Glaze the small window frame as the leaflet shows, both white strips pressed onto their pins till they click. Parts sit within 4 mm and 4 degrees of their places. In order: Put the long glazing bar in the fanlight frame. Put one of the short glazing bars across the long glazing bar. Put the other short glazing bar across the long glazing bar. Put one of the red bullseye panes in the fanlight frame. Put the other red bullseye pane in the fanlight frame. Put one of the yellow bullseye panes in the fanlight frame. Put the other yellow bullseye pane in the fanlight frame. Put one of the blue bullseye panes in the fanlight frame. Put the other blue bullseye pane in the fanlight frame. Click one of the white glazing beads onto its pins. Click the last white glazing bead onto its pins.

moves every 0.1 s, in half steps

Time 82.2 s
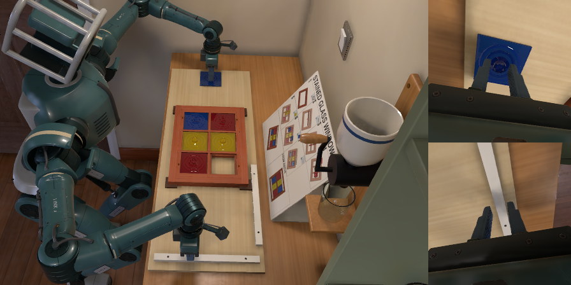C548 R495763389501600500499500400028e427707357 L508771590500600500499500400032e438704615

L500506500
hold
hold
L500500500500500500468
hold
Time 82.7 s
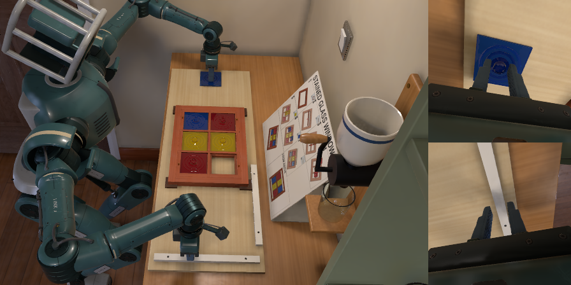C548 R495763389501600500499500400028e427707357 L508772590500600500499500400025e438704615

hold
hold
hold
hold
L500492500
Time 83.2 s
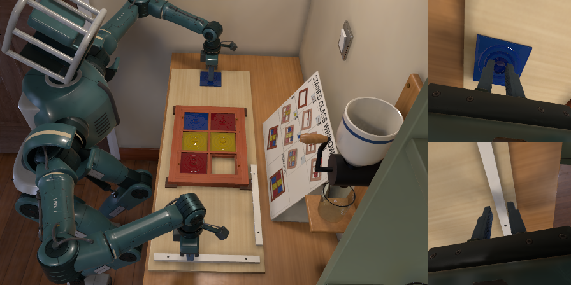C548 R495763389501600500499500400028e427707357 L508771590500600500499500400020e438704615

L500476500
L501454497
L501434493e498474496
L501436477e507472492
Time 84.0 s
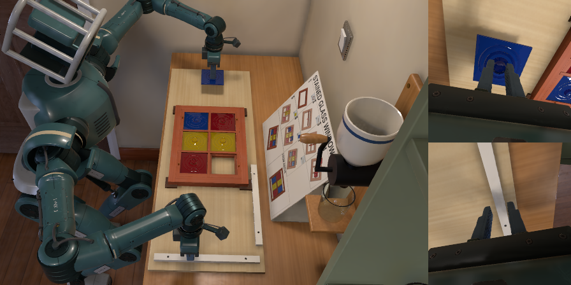C548 R495763389501600500499500400028e427707357 L509757575500600500499500400020e443697611

L511500394e553478460
L511500394e556474452
L511498394
L511498394
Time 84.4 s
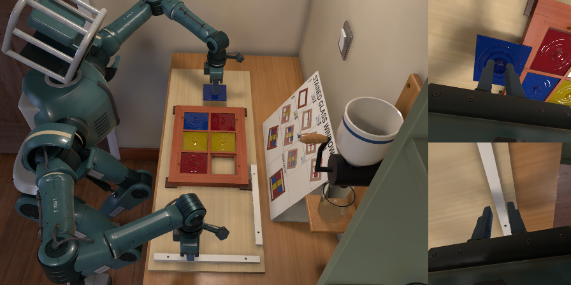C548 R494763389501600500499500400028e427707357 L512757550500600500499500400020e455693601

L511498394
L511500394e554486432
L510500392e550484428
L510500392e549490422
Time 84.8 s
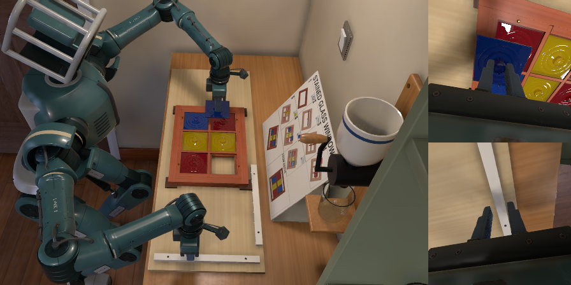C548 R495763389501600500499500400028e427707357 L514757530500600500499500400020e467690587

L511500394e543494420
L511498394e539496417
L511498394e535498413
L511498394e531504410
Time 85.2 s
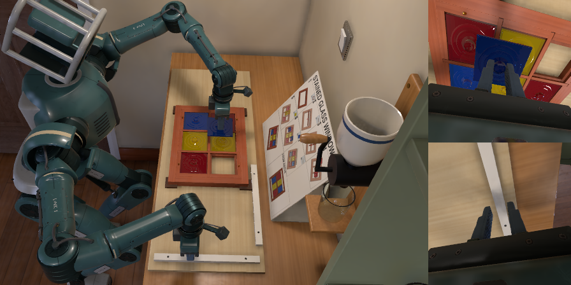C548 R495763389501600500499500400028e427707357 L516757504499600500499500400020e475689569

L511498394e527508406
L509500395e519508405
L509500395e513512402
L509504407e508516409
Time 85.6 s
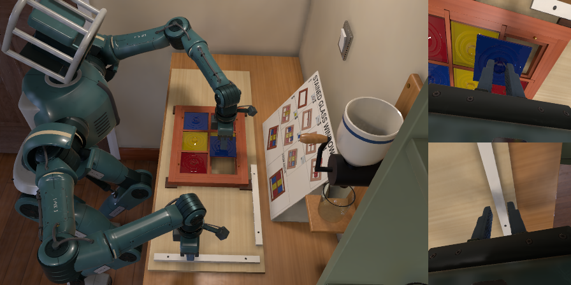C548 R494763389501600500499500400028e427707357 L518757482499600500499500400020e480691548

L508514427e504518427
L507520453
L504524478
L501520493
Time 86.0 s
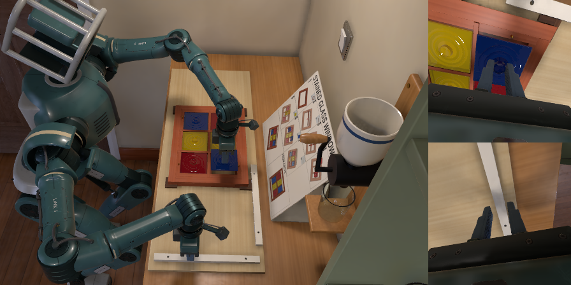C548 R495763389501600500499500400028e427707357 L519761473500600500499500400020e480695536

L500512500
hold
hold
hold
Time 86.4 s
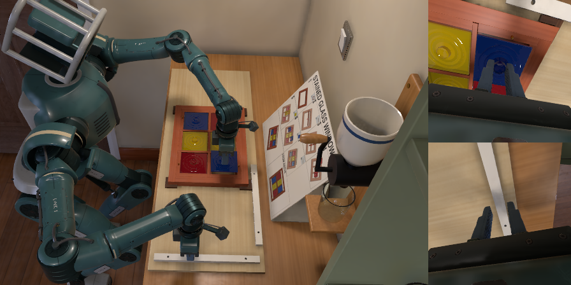C548 R495763389501600500499500400028e427707357 L519763473500600500499500400020e481696537

R525506500 L500506500
R550514500 L500512500
R557524501e553486522 L500516500
R548530501 L500512500
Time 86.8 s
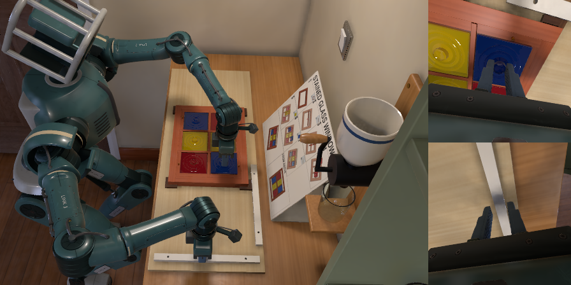C548 R504767389500600500499500400028e434705359 L519765473500600500499500400020e481697537

R530526500 L497506504
R510522501 L494504506
R502518499 L497506504
R500516500 L502508499
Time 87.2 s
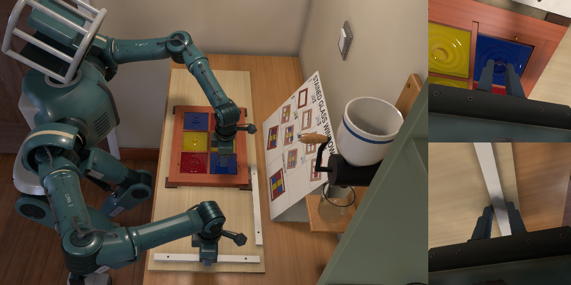C548 R506771389500600500499500400028e438706361 L519767474500600500499500400020e481698538

R500512500 L501508497
L499502498
hold
hold
R500498500498500501472 L500500500498500501512
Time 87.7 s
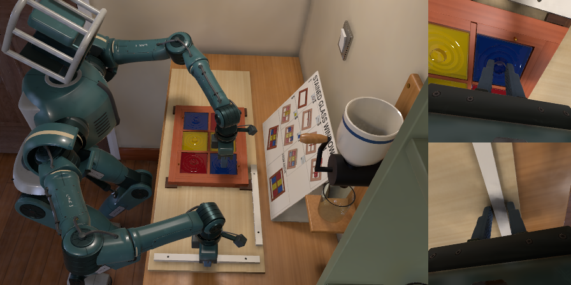C548 R506772389501600500499500400028e438706361 L519768474500600500499500400020e481698537

hold
hold
hold
R500498500
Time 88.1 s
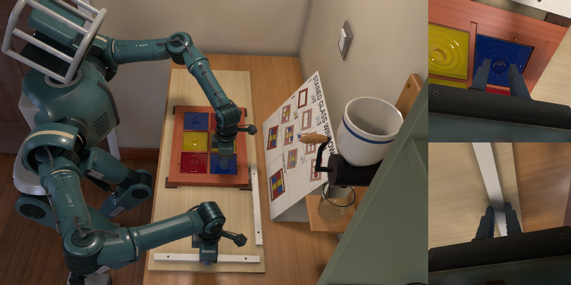C548 R506772389500600499499499400019e438706361 L519767473499600499499499400032e481699538

R500484500 L500498500
R500466500 L500494500
R499444503 L499486503
R498432508500504500500 L498478508
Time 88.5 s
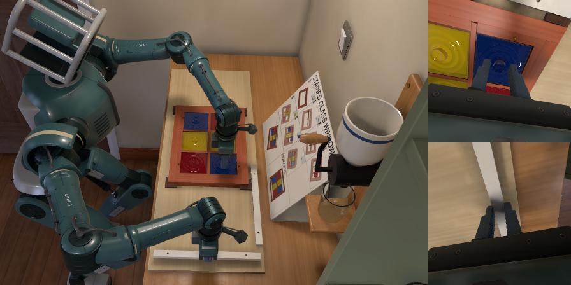C548 R506765389500600500499500400019e437704361 L519766474499600499499499400032e481698538

R494446523500514500500 L494470522
R491472541500524500500 L489464538e494466540
R487490564500530500500 L483462557
R482498580500534500500 L479460570
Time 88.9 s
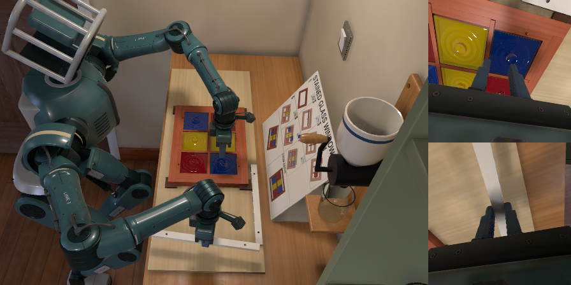C548 R505758398501600499484500401019e439702362 L516759481500600499499499400032e480692546

R479500588501536502500e528482519 L477460579
R479500591503536501500e530476522 L476460581
R478500594502536499500e535478527 L474458582
R478500594500536500500e538482529 L474458582
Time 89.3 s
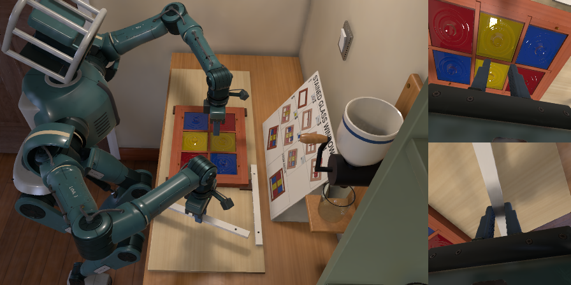C548 R500758417500600500459500409019e445698367 L511750498500600499499499400032e475686564

R478500594500538500500 L476460581
R480500593500538500500 L476464581503500501500
R480500593502536499500 L474470582e459486567
R480500593503536501500 L474474582e456490569
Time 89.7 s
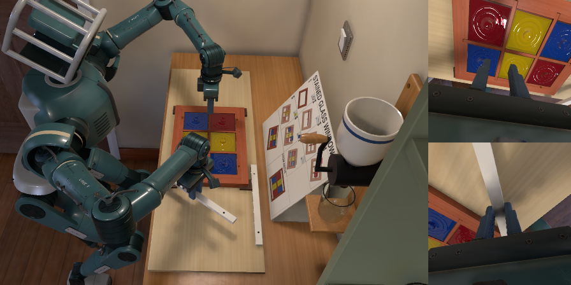C548 R496758437501600500436500423019e455694375 L506743516500600500499500400032e467682580

R477500592501538502500 L474482582e455500568
R480500593500538500500 L474490582e454508566
R480500593500536500500 L476498581e453514564
R480498593502536499500 L476500581e449516562
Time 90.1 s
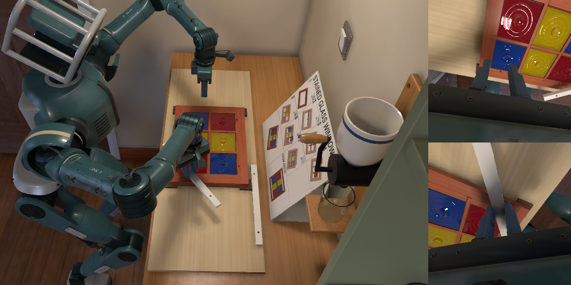C548 R492758454500600500420500440019e465690388 L501740531500600499499499400032e457684595

R480500593502538499500 L474500582
R479500591500538500500 L474500582
R480500593500536500500 L474500582
R479500591502536499500e523482585 L476500581
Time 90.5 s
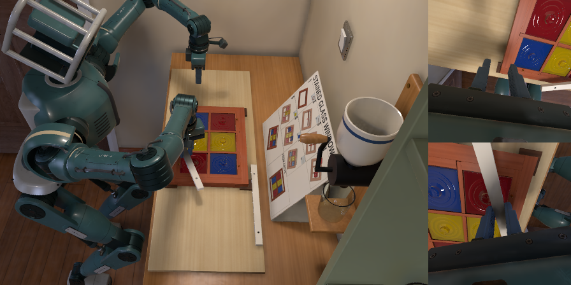C548 R487758477500600500405500467019e473687405 L495740550500600499499499400032e445689607

R479500588502538499500 L476500577
R481500583500536500500 L476500570
R484504568500532500500 L483500557
R488510550502526499500 L490500540
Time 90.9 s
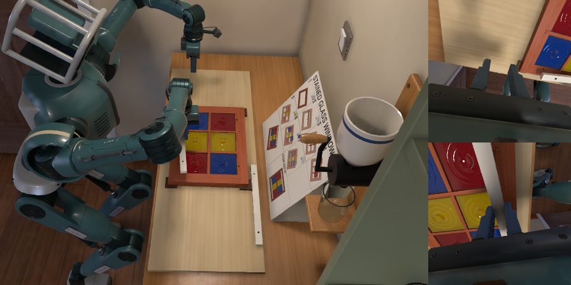C548 R483758494500600500400500493019e476684422 L490740565500600499499499400032e435695615

R495516528502516499500 L494500522
R499520510
R499516503
R500510500 L500502500
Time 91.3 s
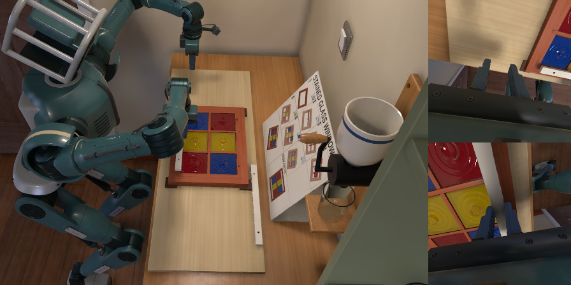C548 R482761498500600500400500500019e477686426 L490740568500600500499500400032e433697616

hold
hold
L500502500
hold
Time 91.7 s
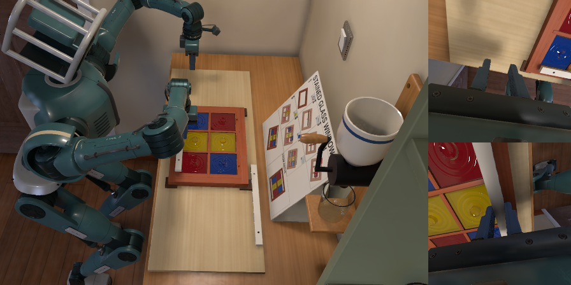C548 R483762498500600500400500500019e477686426 L489740568500600500499500400032e433697616

hold
hold
R498504501
R498512501
R498516501
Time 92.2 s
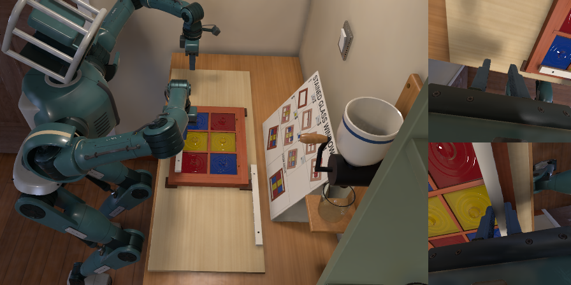C548 R482764498500600500400500500019e477686427 L489741568500600500499500400032e433697616

R500516500
R500510500
hold
hold
R500508500
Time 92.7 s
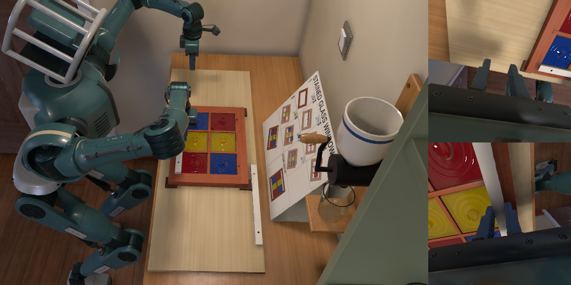C548 R482765498500600500400500500019e477687427 L489741568500600500499500400032e433697616

R500518500
R500522500
R500528500
hold
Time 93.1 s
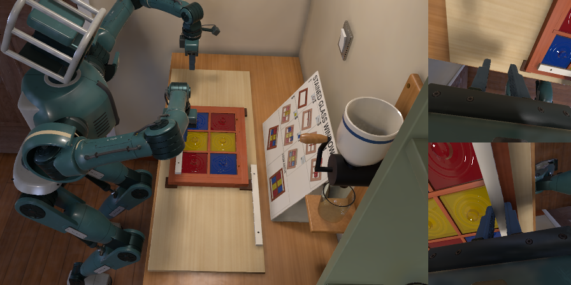C548 R482766498501600501400501500019e478688427 L489740568500600500499500400032e433697616

hold
R499516498
R499504498
R500502500
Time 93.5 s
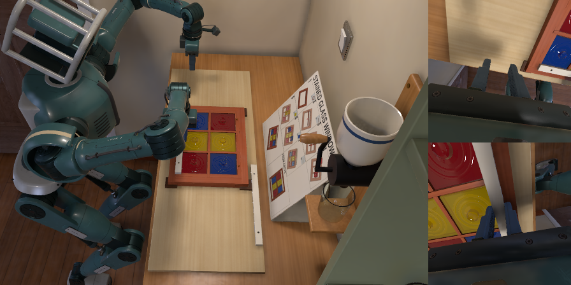C548 R482766498501600501400501500019e478688427 L489741568500600500499500400032e433697616

hold
hold
hold
R500502500500500500510
hold
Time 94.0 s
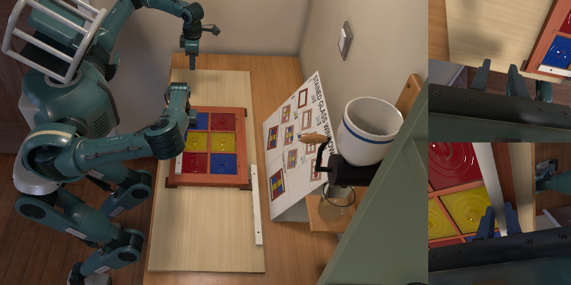C548 R482766498501600501400501500019e478688427 L489740568500600500499500400032e433697616

hold
hold
R500498500
R501484497
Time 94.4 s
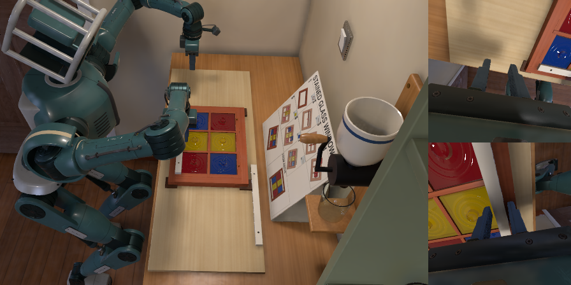C548 R482766498501600500400501500029e478688427 L490741568500600500499500400032e433697616

R508468493
R523462483
R541468471e491484471
R559482454e494496460
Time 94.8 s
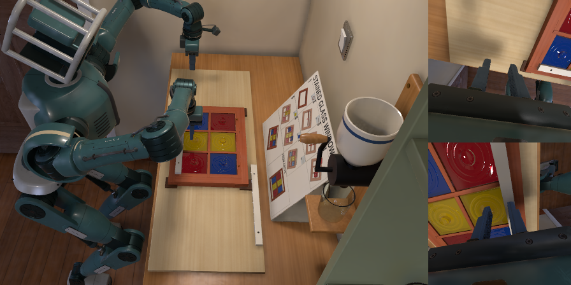C548 R489759493501600501400501500029e476685423 L490741568500600500499500400032e433697616

R574494444e498510458
R582500437
R584500437
R584500437
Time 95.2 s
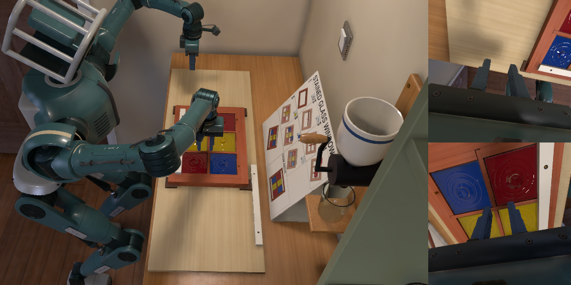C548 R504758482500600501400500500029e476688414 L489741568500600500499500400032e433697616

R582502437
R582500437
R583500439
R583500439
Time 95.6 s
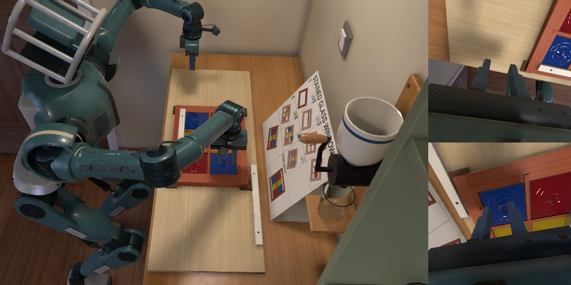C548 R523758467500600501400500500029e476692409 L489741568500600500499500400032e433697616

R582500437
R582500437
R578502442
R563504452
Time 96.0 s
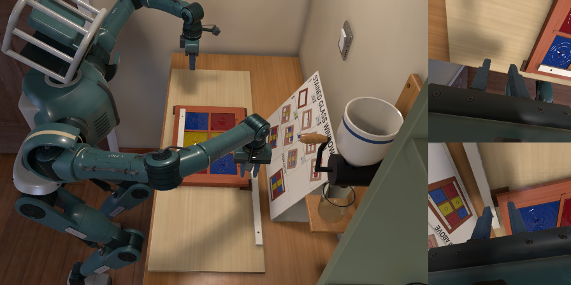C548 R540759453500600501400500500029e478697411 L490741568500600500499500400032e433697616

R547508465
R529514482
R512520493
R503516501
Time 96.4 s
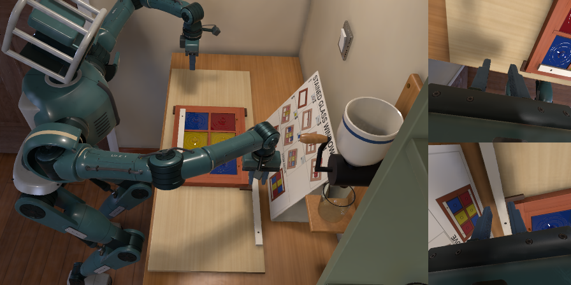C548 R545762450500600500400500500029e479701414 L490741568500600500499500400032e433697616

R500508500
R500504500
hold
hold
hold
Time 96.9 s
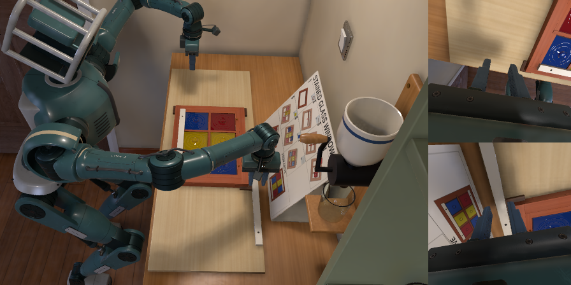C548 R545763450501600500400501500029e479701414 L490741568500600500499500400032e433697616

R499506473
R498512446
R498522437e490502460
R499528448
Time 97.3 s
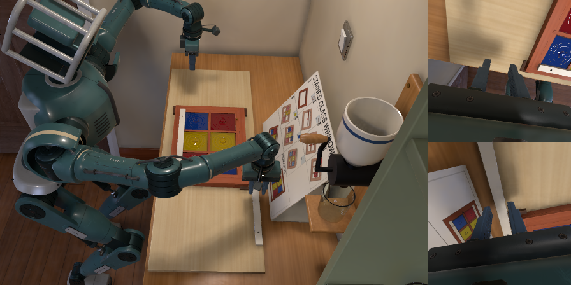C548 R545765441501600500400501500029e478702408 L490740568500600500499500400032e433697616

R500526470
R499522489
R500518500
R500518500
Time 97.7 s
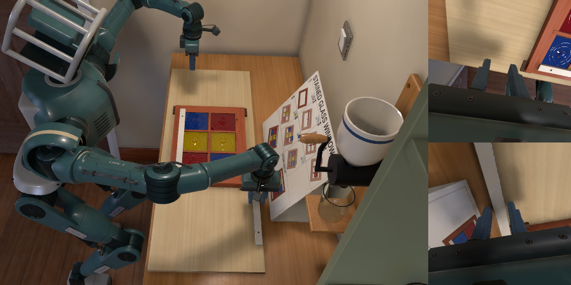C548 R544770437501600500400501500029e477704405 L489741568500600500499500400032e433697616

R500512500
hold
hold
R500500500500502500471
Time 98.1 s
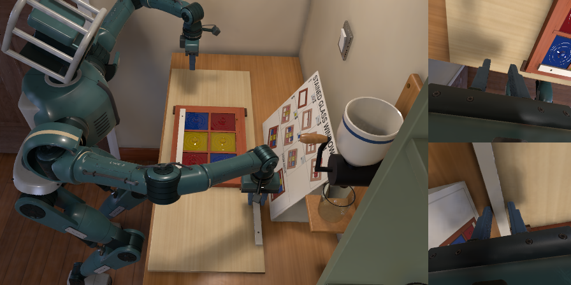C548 R544772437501600500400501500029e477705405 L489741568500600500499500400032e433697616

hold
R500500500500500500500
hold
R500496500
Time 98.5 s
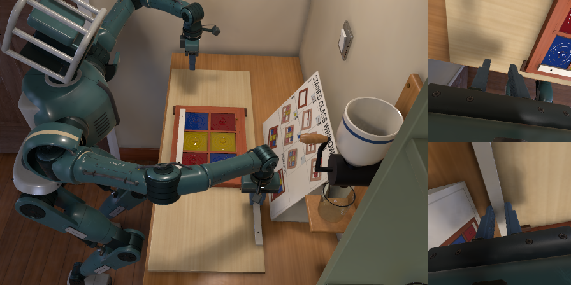C548 R545772437501600500400501501019e477705405 L489741568500600500499500400032e433697616

R500482500
R501464502
R498444505
R498432513
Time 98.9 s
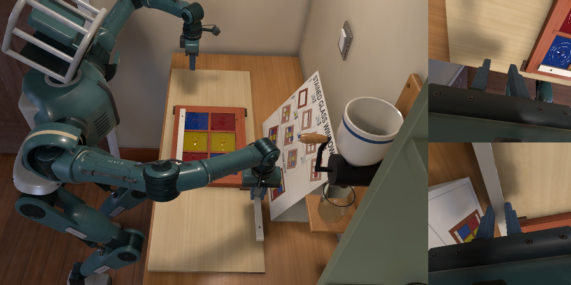C548 R544763438501600500400501501019e477701405 L490741568500600500499500400032e433697616

R494448535
R489472560
R482492585
R479496600
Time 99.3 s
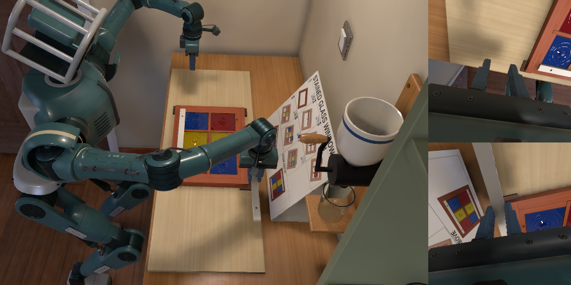C548 R542757452500600500400500501019e478698411 L490741568500600500499500400032e433697616

R477500605
R478500607
R478502607e508498570
R478500607e505496577
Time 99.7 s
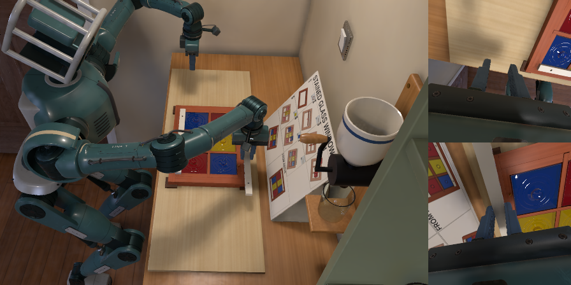C548 R538758472500600500400500501019e480697424 L490741568500600500499500400032e433697616

R477500605
R480500602
R482506585
R486510562
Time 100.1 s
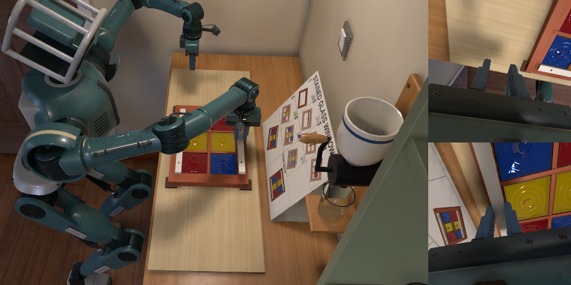C548 R533758495500600500400500501019e480698440 L490741568500600500499500400032e433697616

R494516535
R499520514
R499516503
R500510500
